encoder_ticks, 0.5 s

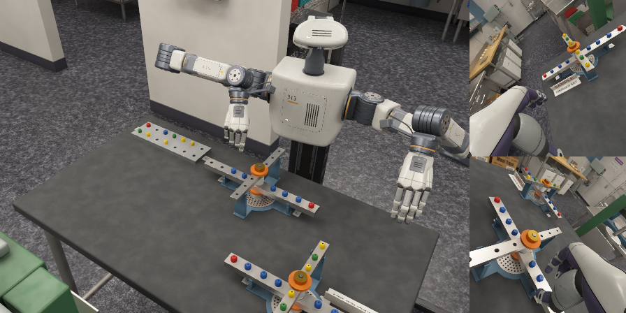R joints 125 53 -95 133 88 -74 63, 422 -122 145, 2 1 -100, 94 35 2, 17, tips 15 24 124, 15 70 125, 6 43 74, -10 41 66, -21 39 60. L joints 96 64 -58 95 78 -95 27, 557 383 212, 0 0 -100, -100 0 0, 96, tips 15 12 123, 21 -106 124, 4 -106 125, -13 -107 122, -28 -104 102. Torso joints 544. Base. Camera 1465 308 971, -73 -32 -61, -41 91 2
3472,2653,969,3559,3046,1207,2766,17,15,24,124,15,70,125,6,43,74,-10,41,66,-21,39,60,3143,2780,1385,3130,2931,973,2352,96,15,12,123,21,-106,124,4,-106,125,-13,-107,122,-28,-104,102,544,0,0,2048

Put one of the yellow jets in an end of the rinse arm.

3420,3024,975,3619,3174,1256,2268,17,15,24,125,15,69,125,6,43,74,-10,41,66,-21,39,60,3142,2780,1384,3130,2930,973,2351,96,15,12,123,21,-106,124,4,-106,125,-13,-107,122,-28,-104,102,545,0,0,2048
